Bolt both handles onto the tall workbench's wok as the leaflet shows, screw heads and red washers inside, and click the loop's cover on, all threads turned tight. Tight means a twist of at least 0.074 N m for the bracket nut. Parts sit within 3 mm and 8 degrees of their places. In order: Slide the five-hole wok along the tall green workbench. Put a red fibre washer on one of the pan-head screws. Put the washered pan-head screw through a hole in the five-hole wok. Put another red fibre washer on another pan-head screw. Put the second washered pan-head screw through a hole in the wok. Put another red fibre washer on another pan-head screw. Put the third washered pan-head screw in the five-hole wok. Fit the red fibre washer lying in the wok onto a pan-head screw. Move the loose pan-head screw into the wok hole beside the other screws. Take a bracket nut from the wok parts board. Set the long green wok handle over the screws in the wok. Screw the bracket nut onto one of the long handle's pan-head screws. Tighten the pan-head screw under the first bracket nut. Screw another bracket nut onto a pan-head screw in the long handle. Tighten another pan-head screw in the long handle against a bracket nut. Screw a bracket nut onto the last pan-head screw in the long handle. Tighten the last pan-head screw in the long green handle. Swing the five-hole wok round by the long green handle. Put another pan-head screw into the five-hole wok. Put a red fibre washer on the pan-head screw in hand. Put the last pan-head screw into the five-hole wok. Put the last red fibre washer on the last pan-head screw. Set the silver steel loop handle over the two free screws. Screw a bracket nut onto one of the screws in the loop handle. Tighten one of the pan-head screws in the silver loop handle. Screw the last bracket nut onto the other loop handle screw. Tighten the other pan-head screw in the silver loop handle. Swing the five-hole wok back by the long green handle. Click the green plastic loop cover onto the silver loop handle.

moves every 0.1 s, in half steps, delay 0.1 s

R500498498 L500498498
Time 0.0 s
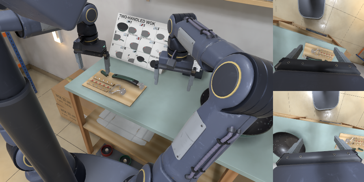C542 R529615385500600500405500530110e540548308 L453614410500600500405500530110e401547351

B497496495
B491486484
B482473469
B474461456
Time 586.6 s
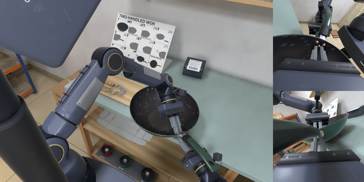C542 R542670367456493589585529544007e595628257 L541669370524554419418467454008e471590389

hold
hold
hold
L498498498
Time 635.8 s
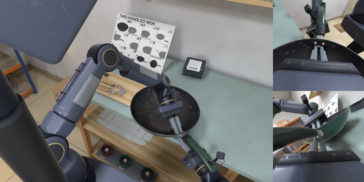C542 R542670367451490586574547548007e596624263 L542669370532555423408500462008e467588391

R493494507497496509500 L500502490501502496500
R493494507504506487500 L502502489507508481500
R495496507509512472500e496518478 L502502489514516463500
R495496507514514465500 L504502489518520454500
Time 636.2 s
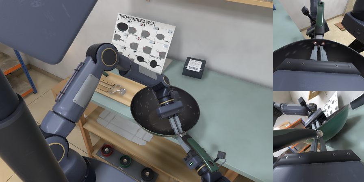C542 R542670367451491586574548547007e596623265 L542669370534555424407509465008e466587392

R495496507514512465500 L504502489519518456500
R495494507510508476500 L504502489511512472500
R493494507503502493500 L502504489504506489500
R491494506496496513500
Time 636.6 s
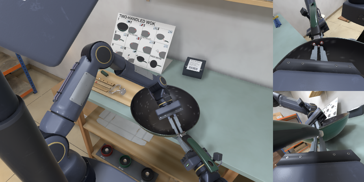C542 R542670367456493589585529545007e595626259 L543669370540554426409535476008e461588394

R491494506490490526500
R491494506488486535500
R491492506488486535500
R491494506492490524500
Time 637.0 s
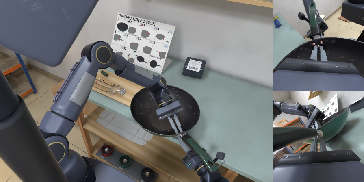C542 R542670367451490587574547547007e596624263 L543669370540554426409535477008e461588395

hold
hold
R493494507
R493494505 L500504490500500498510
R494496503 L500504490500500498506
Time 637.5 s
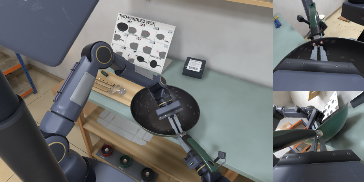C542 R541670367449489585569554548007e596623265 L543669370540554426409535477008e461588395

R496496499 L500502490499498506500
L495502495486486537500
L492500499472474572500
L490498502463466590496
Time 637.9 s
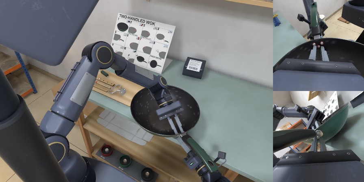C542 R541670367449489585569554548007e596623265 L542669370538554425407525472014e463588393

L490496500465464588500
L492496499478476557500
L496498499492490524500
hold
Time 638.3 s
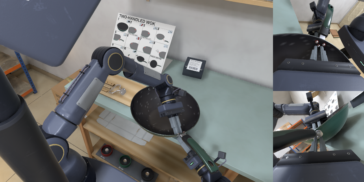C542 R541670367449489585569554548007e596623265 L541669370524554419418467453010e471589389

L498498498500500500500
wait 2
R498498498 L498500498
R498498500 L499500496
R496496503 L501502492
R495494507 L500502490
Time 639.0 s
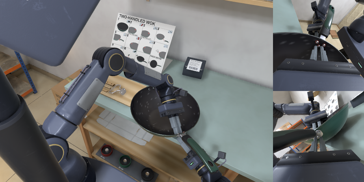C542 R541670367449489585569554548007e596623265 L541669370524554419419465453010e471589389

R493494507 L500502490
L500502490500500500491
hold
hold
hold
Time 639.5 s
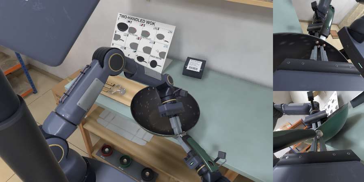C542 R541670367449489585569554548007e596623265 L541669370524554419419465452009e471589389

hold
hold
R493494507505506485500 L502504489507508481500
R496496509511510472500 L503504491514516463500
R496496509514514465500 L503504491518520452500
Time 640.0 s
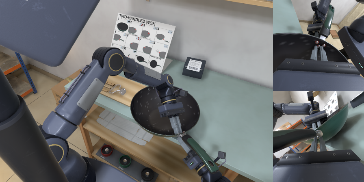C542 R542670367450490586572551548007e596623264 L541669370525554420417469453008e471589389

R493496507514512465500 L503504491518520454500
R493494507510508476500 L502502489513514469500
R493494505503502491500
R493494505496496513500
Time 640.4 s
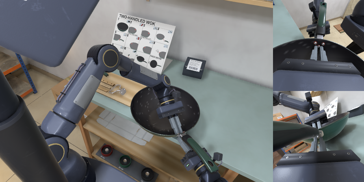C542 R542670367455493589584530545007e595626259 L542669370531555423408499462008e467588391

R491494506491490528500
R491494506488486535500
R491492506488486535500
R491494506492490524500
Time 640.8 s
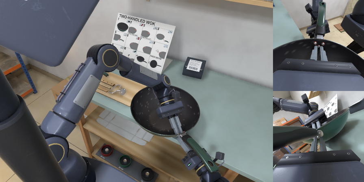C542 R542670367452491587576545547007e596624263 L542669370532555423407500462008e467588391

R493494507497496509500 L500502490501502496500
R493494507504504487500 L502502489507508481500
R493496507511512472500 L502502489514514463500
R493496507514514465500e497526470 L504502489518520454500
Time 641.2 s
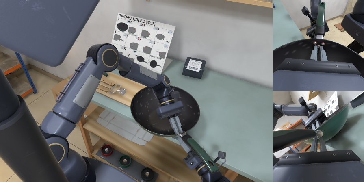C542 R542670367450490586571551548007e596623265 L542669370533555423407505464008e466588392

R493496507514512465500 L504502489519520456500
R495496507510508476500 L504502489513512469500
R493494507503502493500
R491494506496494513500 L502504489501502496500
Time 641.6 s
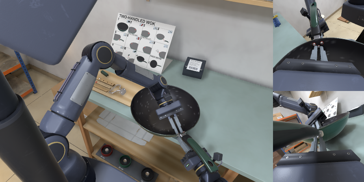C542 R542670367456493589584530545007e595627259 L543669370540554426409534476008e461588394

R491494506490488526500
R491494506488486535500
R491494506486486535500
R491494506492490524500
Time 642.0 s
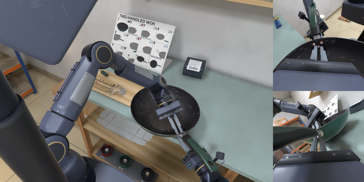C542 R542670367451491587576544547007e596624263 L543669370540553425409535477008e461588395

hold
hold
R494496503 L500504488500500500510
R494498499 L500504490497498507505
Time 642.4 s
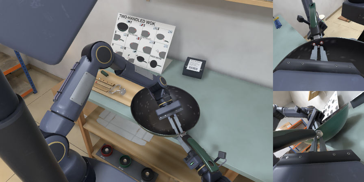C542 R542670367449489585569553549007e596623265 L543669370540553426409536477008e461588395

L495502495486486537500
R494496499 L490500500472472570500
L490498500463464590496
L490496500465466588500
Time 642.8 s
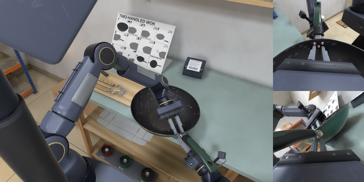C542 R541670367449489585569553548007e596623265 L542669370534555424407510465018e465588392

R498498498500500500500 L494496499478478557500
L496498499492492524500
L496498499499498504500
L498500498
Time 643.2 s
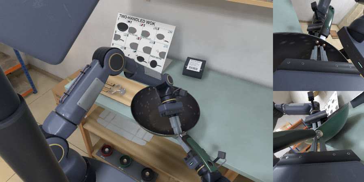C542 R541670367449489585569554548007e596623265 L541669370524553419419465453009e472589389

hold
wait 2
L498498498
L499500496
R496496503 L501502492
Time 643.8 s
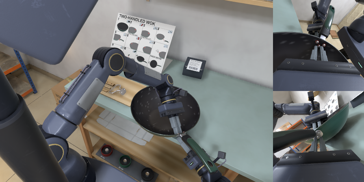C542 R541670367449489585569554548007e596623265 L541669370524554419419465453009e472589389

R495494507 L502502489
R493494507 L502502489
L502502489500500500495
L500502490500500500495
L500502490500500500495
hold
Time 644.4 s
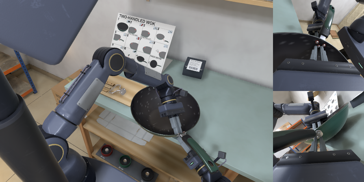C542 R542670367449489585569554548007e596623265 L541669370524554419419465452009e472589389

hold
hold
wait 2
R493494507506504487500 L502502489507508481500
R493496507511510472500 L504504491516516463500
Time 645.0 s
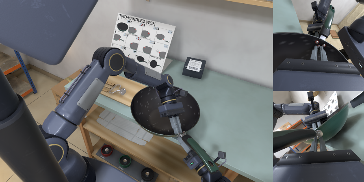C542 R542670367449489586570553548007e596623265 L541669370524554419419466453008e472589389

R493496507514514463500 L504504491520520452500
R493496507514514465500 L504504491518520454500
R493496507510508478500 L502504489511512472500
R493494507504502491500
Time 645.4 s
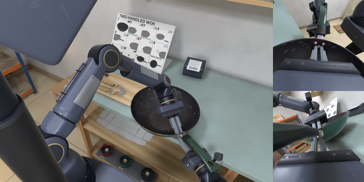C542 R542670367456492589584531544007e595626260 L542669370531555423408498461008e468588391

R491494506496494511500 L502504489502502498500
R491494506490488526500
R489494506488484535500
R489492506488486535500
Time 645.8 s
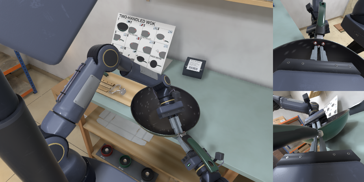C542 R542670367452491587578541547007e596625261 L542669370531555423407500462008e467588391

R491494506490490524500 L500504490
R491494506497496507500 L500504490501500496500
R493494507504504487500 L502504489509508480500
R493494507511510474500 L502502489514514465500
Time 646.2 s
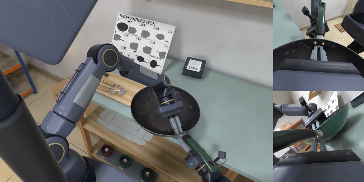C542 R542670367449489585570552548007e596622265 L542669370533555423407502462008e467588391

R493496507514514465500e495530472 L504502489518518454500
R493496507514514465500 L504502489518518454500
R493494507508508476500 L502502489513514471500
R491494508503502493500
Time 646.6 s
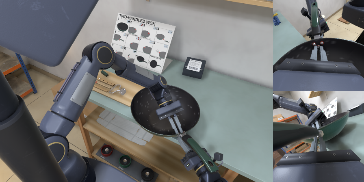C542 R542670367456493589584531544007e595626260 L543669370540554426409533475008e462588394

R491494506496494513500 L502504489501502496500
R491494506491488528500
R489494506488486535500
R489492506488486535500
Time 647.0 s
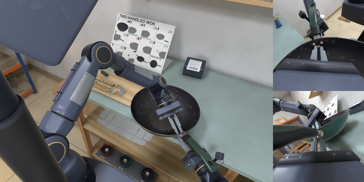C542 R542670367452491587578542547007e596625261 L543669370540553426409535477008e461588395

R491492506492490522500
hold
hold
hold
